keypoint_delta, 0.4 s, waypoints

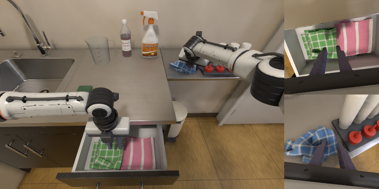R 294 426 635, 36 74 56, 84 0 -54, 35. L -105 510 215, 0 100 0, 100 0 0, 28. Base. Head 0 46. Camera 1371, 0 72 70, 100 0 0

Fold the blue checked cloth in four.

R506515496 B500500500 E500500
